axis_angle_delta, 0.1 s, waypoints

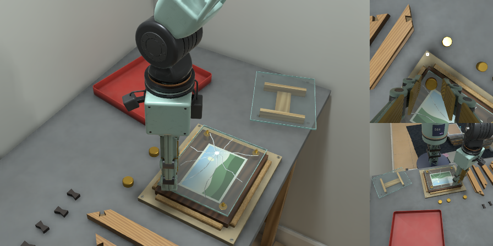R 784 -41 78, -1 0 -100, 45 -89 -1, 45. Camera 456 507 808, 35 -65 -68, -87 -49 2

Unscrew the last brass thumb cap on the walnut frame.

position: 0.0 0.0 -0.3; rotation: -0.24 -0.97 0.07 0.1
